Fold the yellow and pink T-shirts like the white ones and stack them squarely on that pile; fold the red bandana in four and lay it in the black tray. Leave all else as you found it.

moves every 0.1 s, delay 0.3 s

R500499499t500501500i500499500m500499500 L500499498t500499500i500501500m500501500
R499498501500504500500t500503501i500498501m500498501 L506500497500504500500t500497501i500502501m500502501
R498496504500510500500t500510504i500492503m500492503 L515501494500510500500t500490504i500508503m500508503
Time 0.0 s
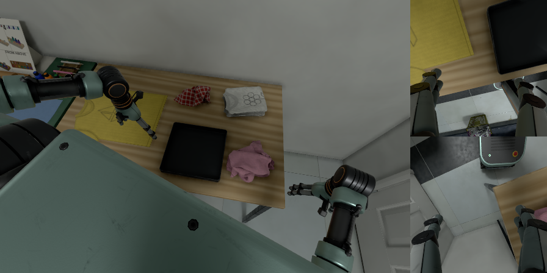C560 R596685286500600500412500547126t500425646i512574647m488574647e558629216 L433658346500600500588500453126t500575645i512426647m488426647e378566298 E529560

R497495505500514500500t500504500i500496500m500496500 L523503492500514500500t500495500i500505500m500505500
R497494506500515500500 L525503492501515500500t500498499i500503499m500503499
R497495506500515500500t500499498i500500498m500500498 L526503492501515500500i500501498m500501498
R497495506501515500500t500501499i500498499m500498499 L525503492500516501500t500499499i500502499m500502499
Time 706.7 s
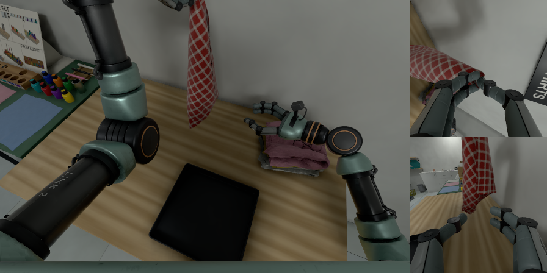C554 R534611347420521555557500582040t500471645i512528647m488528647e595622239 L489539371558550565536414535000t500504642i512494644m488495644e459583303 E500554

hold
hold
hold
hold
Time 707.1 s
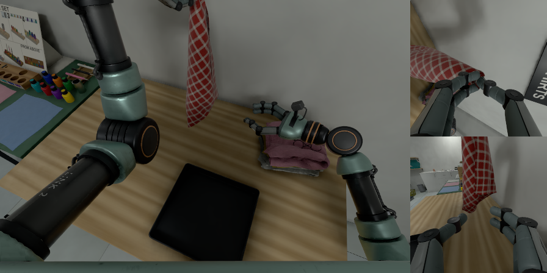C554 R534611347420521555557500582040t500471645i512528647m488528647e595622239 L489539371558550565536414535000t500504642i512494644m488495644e459583303 E500554

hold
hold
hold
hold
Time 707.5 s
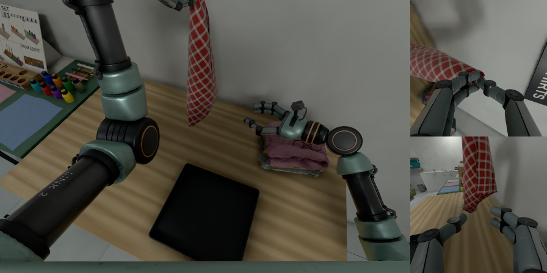C554 R534611347420521555557500582040t500471645i512528647m488528647e595622239 L489539371558550565536414535000t500504642i512494644m488495644e459583303 E500554

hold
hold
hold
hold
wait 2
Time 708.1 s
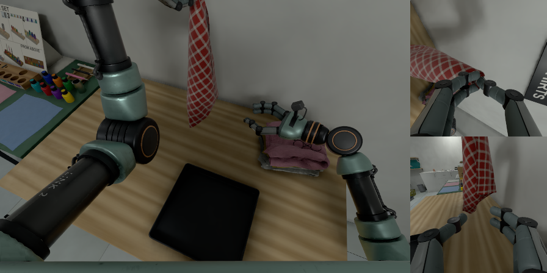C554 R534611347420521555557500582040t500471645i512528647m488528647e595622239 L489539371558550565536414535000t500504642i512494644m488495644e459583303 E500554

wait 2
R495498500500501500500 L500499501502501503500
R491497501500502500500 L502499504503503506500
R489496501501502500500 L503499505503505508500
R489497501501503500500 L502498505502505509500
R489497501500503500500 L503498505502505509500
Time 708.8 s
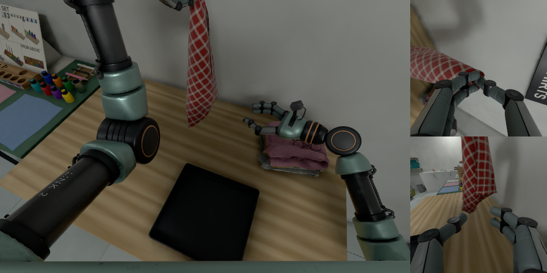C554 R533611347420521556558500582040t500471645i512528647m488528647e595622239 L490539372557551565539414533000t500504642i512494644m488495644e459583304 E500554

R490497501500503500500 L503498504503505508500
R490496501500504499500 L503499504503506508500
R490496501500504500500 L503499504503506508500
R489496500500504500500 L502499505502505508500
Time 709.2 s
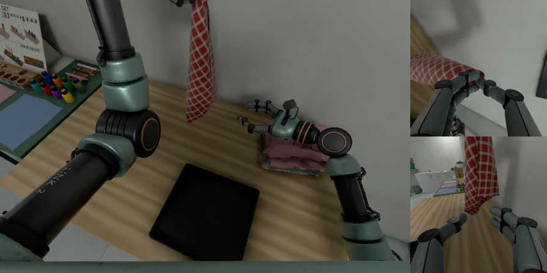C554 R529610348422521559561500579040t500471645i512528647m488528647e587626239 L491539374555556562552419527000t500504642i512494644m488495644e460579305 E500554

R490497500500504500500 L502499504502505508500
R494498500 L502498502502504505500
hold
hold
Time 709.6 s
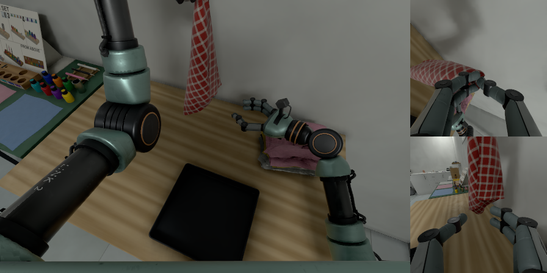C554 R525609349426521564565500576040t500471645i512528647m488528647e579628239 L492539377553560560563425520000t500504642i512495644m488495644e460575306 E500554

hold
hold
hold
hold
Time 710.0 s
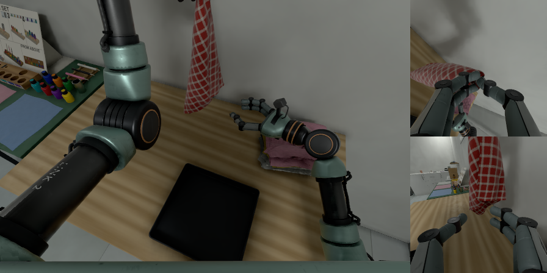C554 R524609349427521565566500575040t500471645i512528647m488528647e576629239 L493539377553561559566427517000t500504642i512495644m488495644e461574306 E500554

hold
hold
R499499499
hold
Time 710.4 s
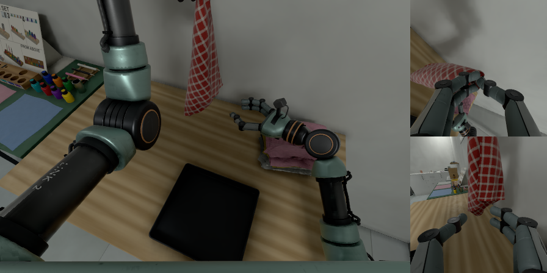C554 R524609349427521565566500575040t500471645i512528647m488528647e576629239 L493539377553561559566427517000t500504642i512495644m488495644e461574306 E500554

hold
hold
hold
hold
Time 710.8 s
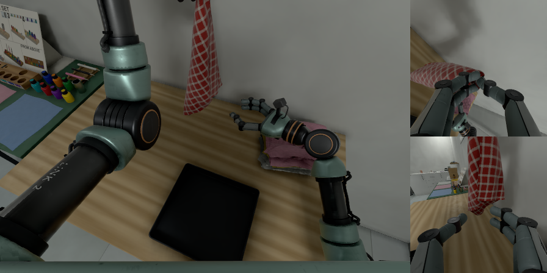C554 R524609349427521565566500575040t500471645i512528647m488528647e575629239 L493539377553561559566427518000t500504642i512495644m488495644e461574306 E500554

hold
hold
hold
hold
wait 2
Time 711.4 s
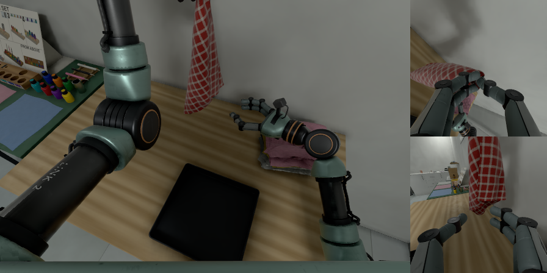C554 R524609349427521565566500575040t500471645i512528647m488528647e575629239 L493539377553561559566427518000t500504642i512495644m488495644e461574306 E500554

hold
hold
hold
hold
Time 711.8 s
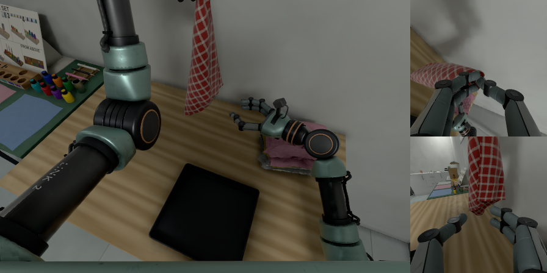C554 R524609349427521565566500575040t500471645i512528647m488528647e575629239 L493539377553561559566427518000t500504642i512495644m488495644e461574306 E500554

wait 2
R498498504500502500500t500499500i500501500m500501500 L500499500498497498500
R496498509500504500500t500498500i500502500m500503500 L501499501497494496500
R494498511500504500500 L501499502496492494500
R494498511500504500500t500497500i500503500m500503500 L500499502496492494500
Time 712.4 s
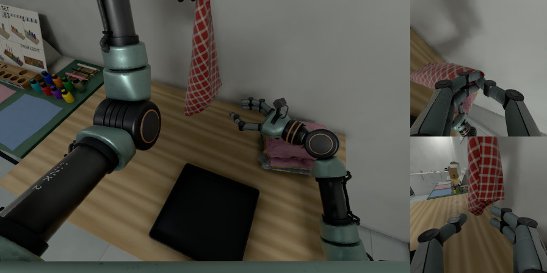C554 R524609349427521565566500575040t500471645i512528647m488528647e575629239 L493539377553561559566427518000t500504642i512495644m488495644e461574306 E500554

R495497511501504500500 L501499502496493494500
R495498510501504500500t500497500i500503500m500503500 L502499502496493494500
R495498511500504500500 L502499502496493494500
R495498511500504500500t500497500i500503500m500503500 L502499502497493494500
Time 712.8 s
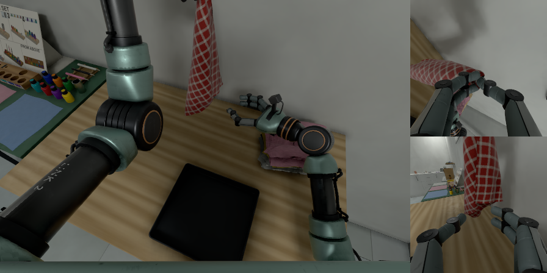C554 R522608354430521569570500571045t500469645i512530647m488531647e568630242 L494539379551561561558423528000t500504642i512495644m488495644e462574306 E500554

R495498511500504500500 L501499502497493494500
R495498511500504500500t500497500i500503500m500503500 L501499502496492494500
R495497511500504500500 L501498502496492494500
R496498510499504500500 L502498502497493494500
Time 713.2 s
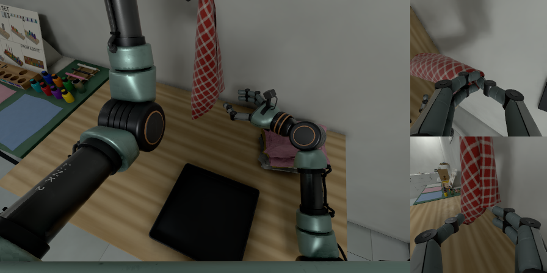C554 R520608359434520573574500567050t500466645i512533647m488533647e561631244 L495539380550560563548421537000t500504642i512495644m488495644e463574306 E500554

R497498506
hold
hold
hold
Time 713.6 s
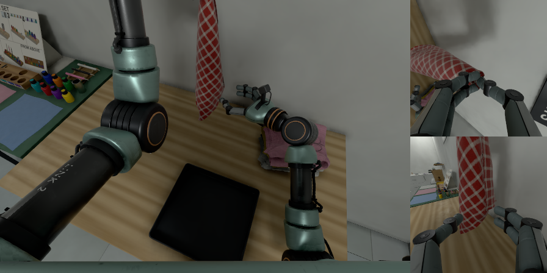C554 R519608363438520576577500564055t500463645i512535647m488536647e554630247 L495539381548559565538419545000t500504642i512495644m488495644e465574305 E500554

hold
hold
R501500499
hold
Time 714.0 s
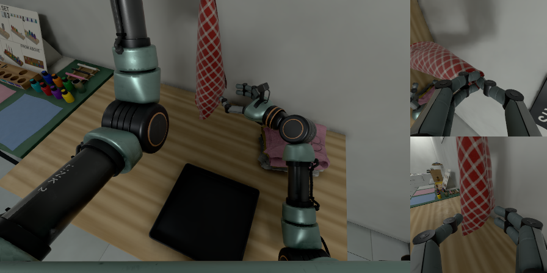C554 R518607364439521576578501562056t500463645i512535647m488536647e553630248 L495539382548559565535419547000t500504642i512495644m488495644e465574305 E500554

hold
hold
hold
hold
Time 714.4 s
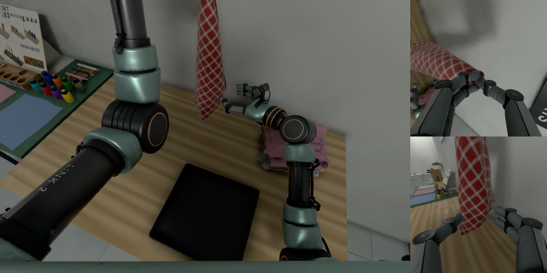C554 R519608364439521576578501562056t500463645i512535647m488536647e554630248 L495539382548559565535419547000t500504642i512495644m488495644e465574305 E500554

hold
hold
hold
hold
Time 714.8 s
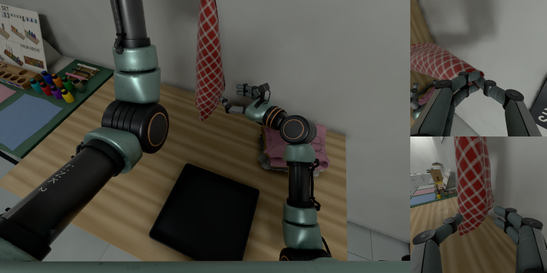C554 R519608364439521576578501562056t500463645i512535647m488536647e554630248 L495539382548559565535419547000t500504642i512495644m488495644e465574305 E500554

hold
hold
hold
hold
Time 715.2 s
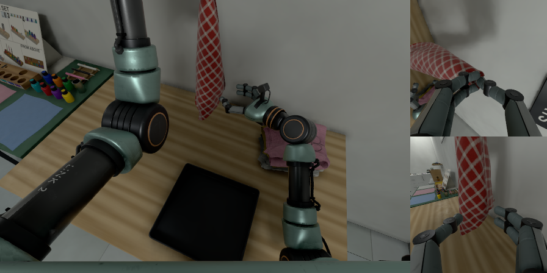C554 R519608364439521576578501562056t500463645i512535647m488536647e554630248 L495539382548559565535419547000t500504642i512495644m488495644e465574305 E500554

hold
hold
hold
R502500506t500502500i500498500m500498500
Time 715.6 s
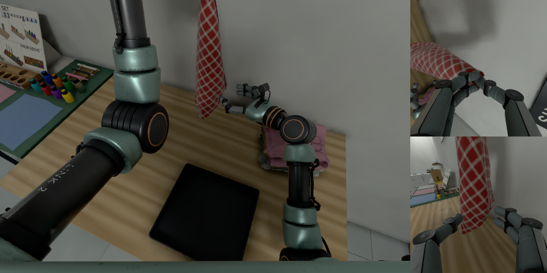C554 R519608364439521576578501562056t500463645i512535647m488536647e554630248 L495539382548559565535419547000t500504642i512495644m488495644e465574305 E500554

R504500513t500507499i500494499m500494499
R505501516t500503500i500498500m500498500
R504501515t500510498i500492498m500491498
R503501513t500502500i500498500m500497500
R501499511t500505499i500495499m500496499 L499499498
